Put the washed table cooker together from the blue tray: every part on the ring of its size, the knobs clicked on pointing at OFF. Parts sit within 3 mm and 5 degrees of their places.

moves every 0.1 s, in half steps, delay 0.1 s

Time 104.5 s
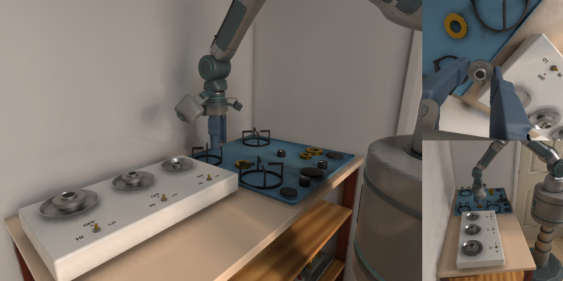C516 R506569464500600500455500411044e553437416

R454492491500540503500
R454492491501540501500
R454492491501538501500
R452492492501538501500
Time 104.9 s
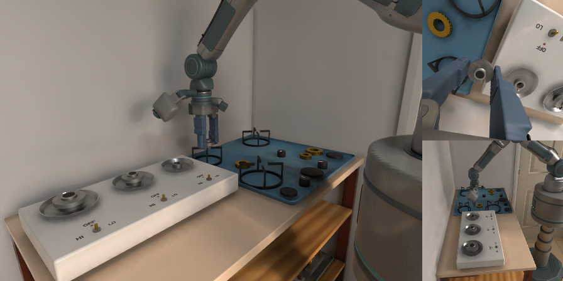C516 R497568462500600500434500425044e549439415

R454492491499540501500
R454494491499540501500
R454492491500538503500
R454492491501538501500
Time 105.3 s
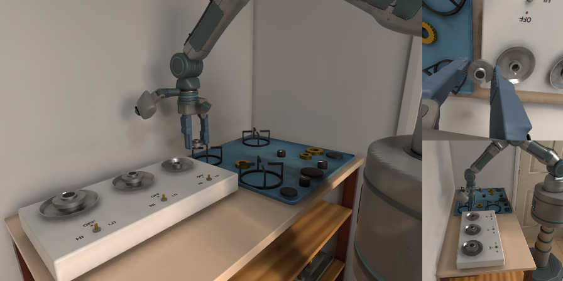C516 R485567460500600500413500450044e544445413

R454492491500538500500
R454492491500538500500
R458492493501536501500
R469492493500528503500
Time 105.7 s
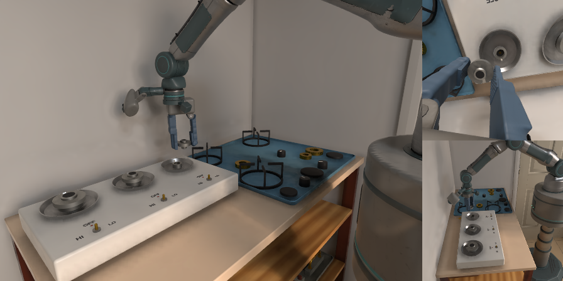C516 R475566459500600500403500476044e539450411

R480494494500518503500
R493496498
R499496499500502500500
hold
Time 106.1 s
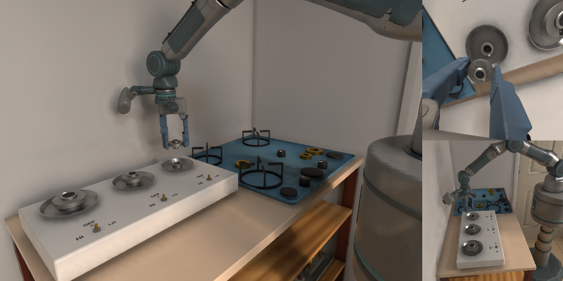C516 R471566458499600500401499487044e538451411

hold
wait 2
R506496500
R507496502
hold
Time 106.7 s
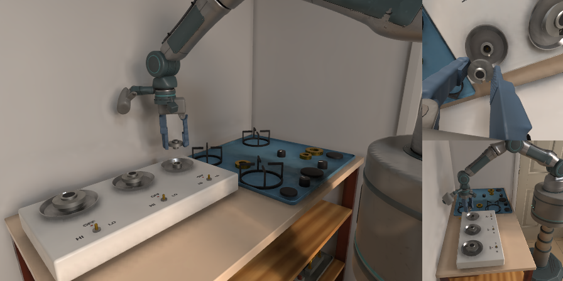C516 R471566458500600500401500487044e538451411

hold
hold
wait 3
R505502485500504500500
R505508470500506500500
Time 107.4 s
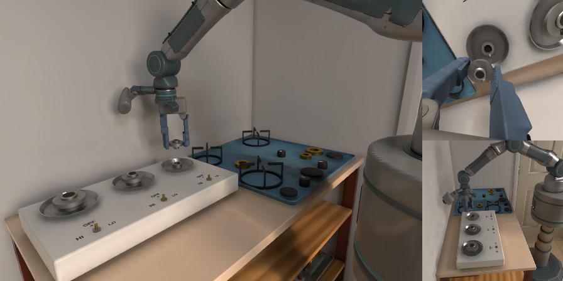C516 R471566457500600500401500488044e538451411

R506518459500508500500
R506526459500508500500
R507534472
R505534490
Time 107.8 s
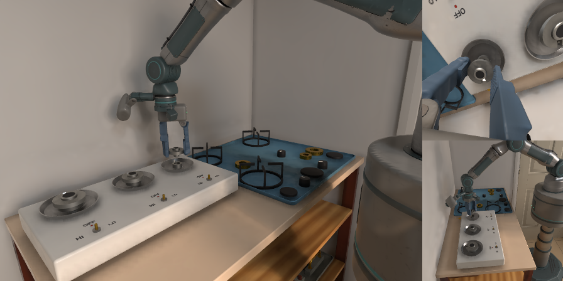C516 R472572450500600500400500493044e536450408

R504530499
R503522500
R503518497
R503514500
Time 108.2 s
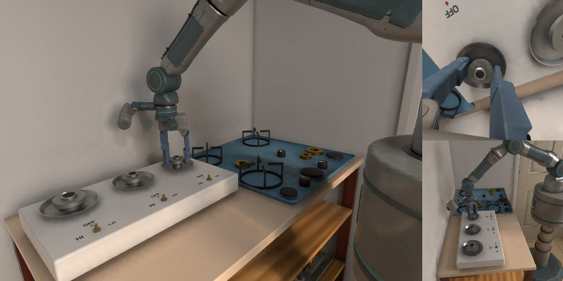C516 R472578450500600500400500493044e535454409

R503508500
hold
hold
R501504499501500501509
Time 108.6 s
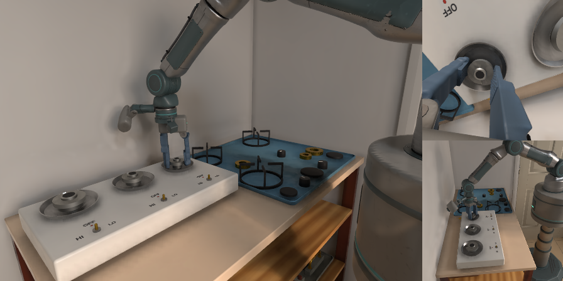C516 R472578450501600500400501493044e534454409

hold
hold
hold
hold
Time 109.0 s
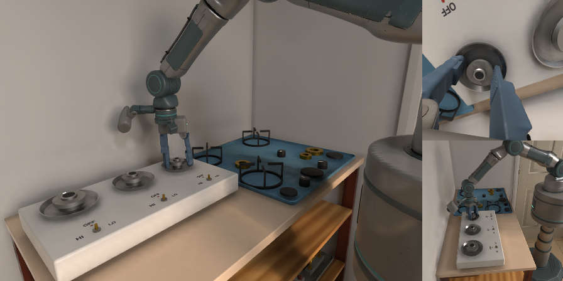C516 R472579450500600500400500493053e534455409

R504498499
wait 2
R504496499
R504492499500500500489
hold
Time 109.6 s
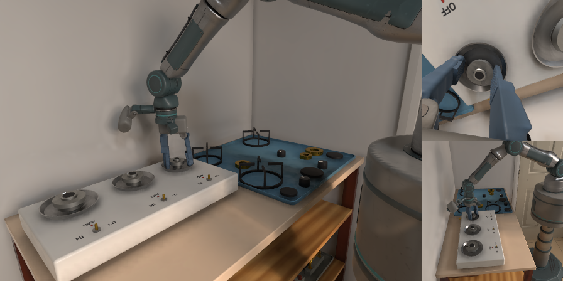C516 R472579450500600500400500493053e535454409

hold
hold
R503496500500500500496
hold
